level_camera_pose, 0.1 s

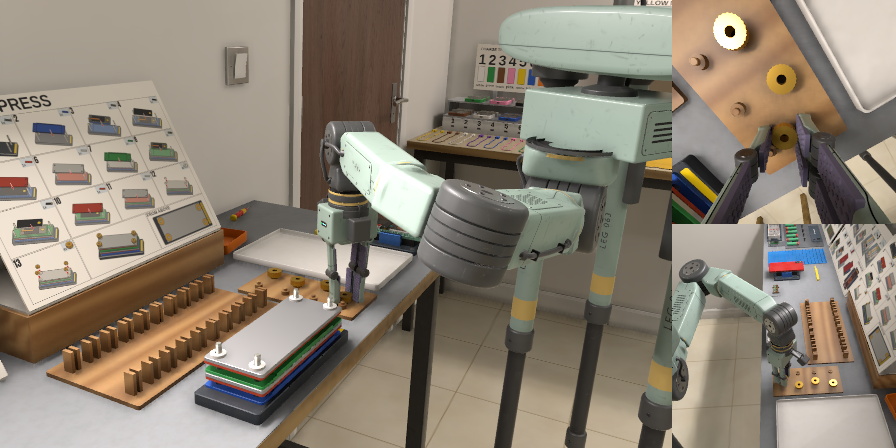R 28 428 972, 0 100 0, 88 0 48, 24. Base. Camera 1306, 1 31 95, 100 -3 0
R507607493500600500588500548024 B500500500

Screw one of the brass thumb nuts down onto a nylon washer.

R507605493500600500587500550013
